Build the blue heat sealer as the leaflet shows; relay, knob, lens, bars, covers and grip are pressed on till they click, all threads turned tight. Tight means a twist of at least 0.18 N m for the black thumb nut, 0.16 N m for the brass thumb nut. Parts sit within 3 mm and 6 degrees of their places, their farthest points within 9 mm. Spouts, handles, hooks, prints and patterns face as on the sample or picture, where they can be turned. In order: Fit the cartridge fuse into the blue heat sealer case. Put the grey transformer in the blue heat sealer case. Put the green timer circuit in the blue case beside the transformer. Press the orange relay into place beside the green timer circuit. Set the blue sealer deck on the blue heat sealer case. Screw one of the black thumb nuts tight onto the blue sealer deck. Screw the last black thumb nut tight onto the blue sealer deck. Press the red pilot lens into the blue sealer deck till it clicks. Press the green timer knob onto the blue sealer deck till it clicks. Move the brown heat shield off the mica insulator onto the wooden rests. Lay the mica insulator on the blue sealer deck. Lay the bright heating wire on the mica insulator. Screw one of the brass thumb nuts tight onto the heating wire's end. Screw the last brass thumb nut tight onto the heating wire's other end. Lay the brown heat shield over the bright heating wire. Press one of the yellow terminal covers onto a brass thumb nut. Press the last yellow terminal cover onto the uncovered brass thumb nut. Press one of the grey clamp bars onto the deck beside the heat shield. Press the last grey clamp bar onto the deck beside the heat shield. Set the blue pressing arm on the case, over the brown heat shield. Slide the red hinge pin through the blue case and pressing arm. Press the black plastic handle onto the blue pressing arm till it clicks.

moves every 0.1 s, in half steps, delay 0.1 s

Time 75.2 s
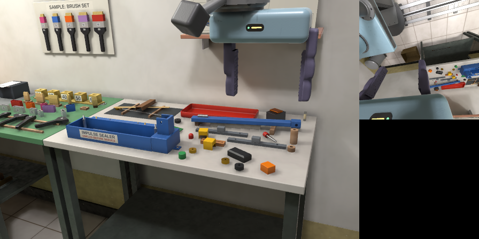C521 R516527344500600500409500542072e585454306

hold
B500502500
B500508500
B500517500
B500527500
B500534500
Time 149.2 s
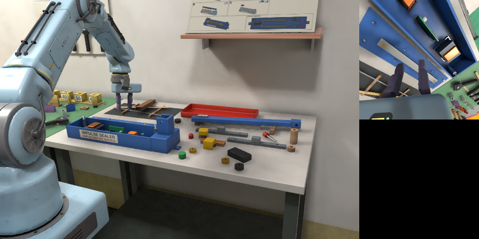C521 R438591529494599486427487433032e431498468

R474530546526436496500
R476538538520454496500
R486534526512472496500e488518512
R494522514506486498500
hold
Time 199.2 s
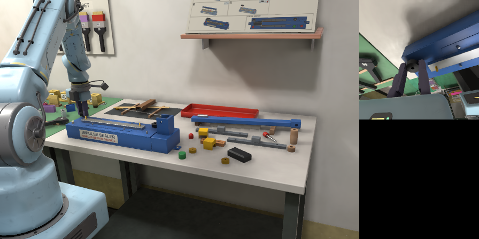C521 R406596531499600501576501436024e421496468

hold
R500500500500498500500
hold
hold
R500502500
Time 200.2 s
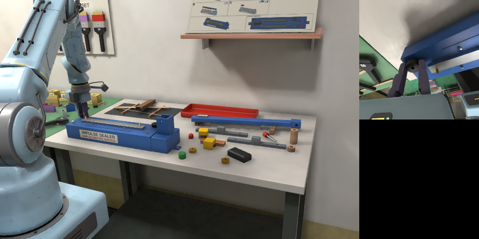C521 R405598531500600501577501436024e420497468

hold
hold
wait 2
R500502500500518500500
R498502498500542500500
R494502496500572500500
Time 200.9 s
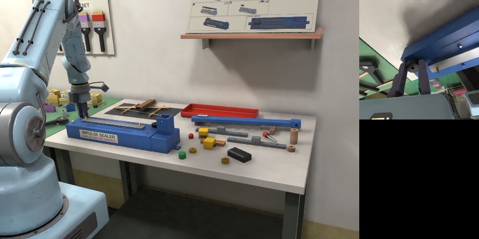C521 R405598531500600501567501425024e419496468

R492502496500596500500
R490502496500608500500
R490502498500610500500
R490502500500612500500
R490502502500614500500e444506498
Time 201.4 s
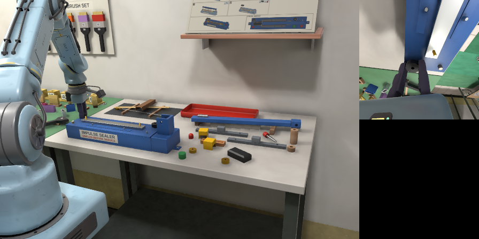C521 R402598530500600501475501403024e408495467

R490502504500612500500
R492502506500610500500
R494502508500610500500
R494502510500612500500
R498502510500612500500
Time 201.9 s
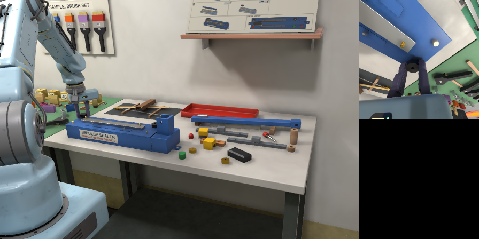C521 R400598532500600501403500474024e395498467

R500502510500612500500
R502502510498610500500e454528502
R504502510498612500500
R506502508500610500500
R508502508500612500500
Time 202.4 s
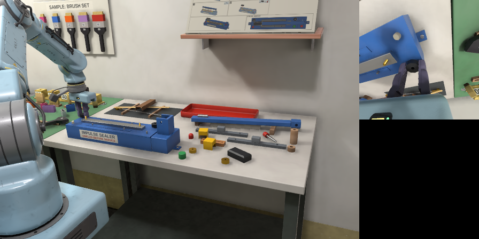C521 R401598535500600501430500572024e384505467

R508502506498608500500
R510502504500608500500
R510502502500610500500e466532500
R510502500500610500500e466536502
R510502498500612500500e468534500
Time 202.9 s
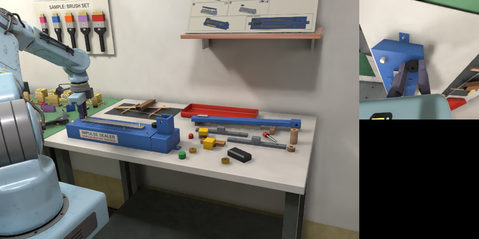C521 R405598536500600500527500596024e375513467

R510502496500610500500e470532500
R508502494500610500500e468534498
R506502492500610500500e468538498
R504502490500612500500
R502502490500612500500
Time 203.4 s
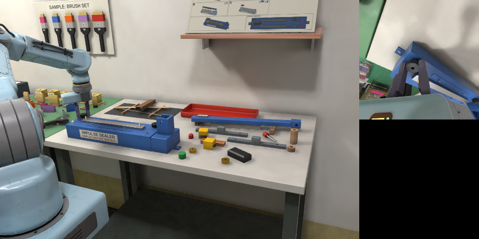C521 R407598533500600501597500524024e367522467

R500502490500610500500
R498502490500610500500
R496502490500610500500e472548496
R494502492500606500500
R494502494500584500500
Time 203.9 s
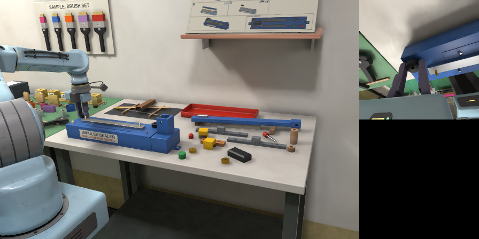C521 R406598531500600501571500429024e359533465

R496502496500560500500
R498502498500534500500
hold
hold
R502502498500496502510
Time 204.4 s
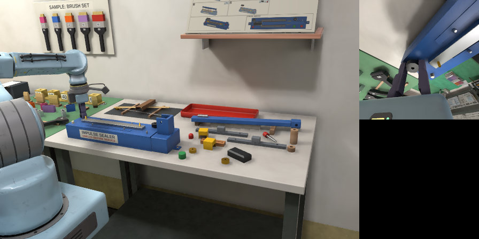C521 R405598530500600501547500412024e357536464

R504500496500488502508
R506498498500470500500
R506498502500450500500
R508500508500422500500
R510500514502396500500e526464508
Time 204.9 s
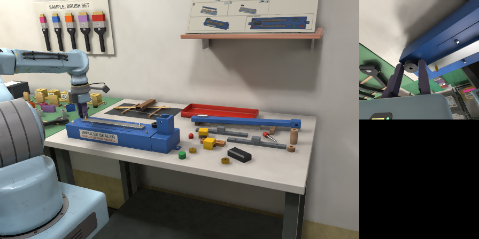C521 R407598530500600500577500436032e360531465

R506500516500384500500
R502500516500382500500
R500498516500386500500
R496500514500386500500
R492500514500382500500e532468506
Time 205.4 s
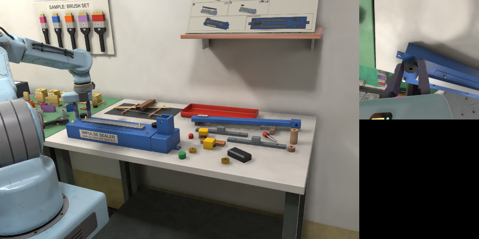C521 R407598535500600500587500550032e369520467

R490500512500384500500e530472506
R486500510500384500500e530472504
R486500506500384500500e530470502
R486498502500386500500e528470500
R484498500500386500500
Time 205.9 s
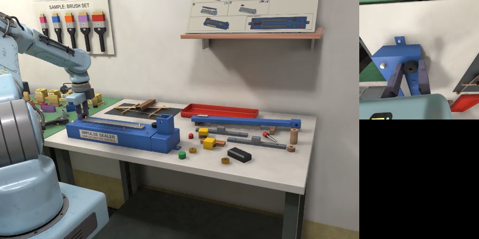C521 R404598537500600500505500600032e377512468

R484500496500384500500
R486500492500384500500
R488500490500384500500
R490500488500386500500
R492500484500384500500
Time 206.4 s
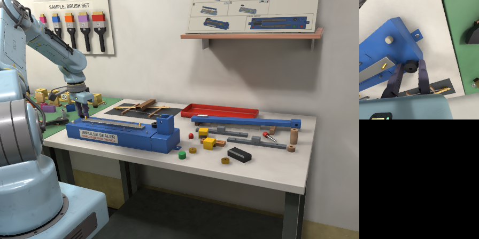C521 R400598535500600500413500549032e387503467

R496500482500386500500e532476496
R500500484500384500500e534478496
R504500484500384500500
R508498486500386500500
R510500488500384500500
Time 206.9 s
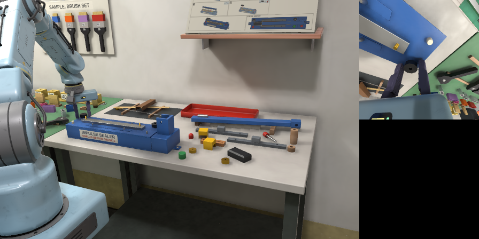C521 R400598530500600500417500445032e398497466

R512500490500384500500
R516500492500386500500
R516500496502384500500
R516500500500384500500e548498504
R516500502500384500500e546502506
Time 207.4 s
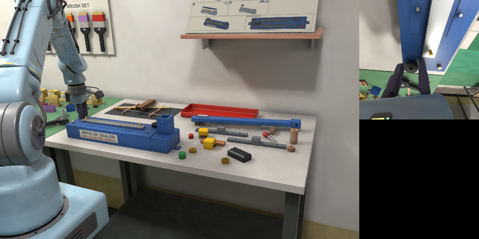C521 R404598529500600501522501403032e412495467

R514502506500386500500e548506506
R514502510500386500500e548512508
R512500512500390502500e542514508
R506500512500410502500e532514508
R498500510500436500500e520512506
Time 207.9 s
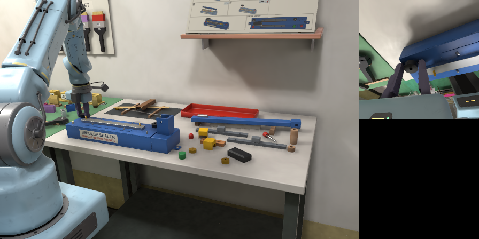C521 R407598531500600501590501457032e423498469

R496500506500464500500
hold
hold
hold
R498500498500508500487
R498500498500518500500
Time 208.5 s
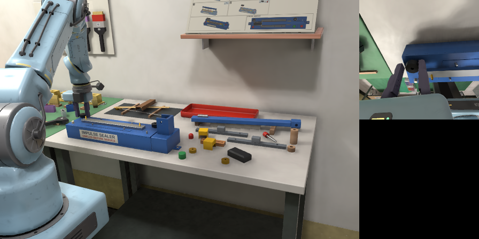C521 R406598532499600501596501471032e425498469

R498500496500536500500
R496500494500558500500
R494500492500584500500
R490500492500604500500
R488500492500612500500
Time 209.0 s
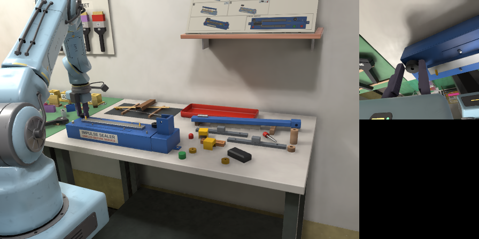C521 R405598531500600501566501425026e418496468

R486500494500614500500
R486500498500614500500e444498496
R486500500500614500500
R486500504500616500490
R488500506498614500500
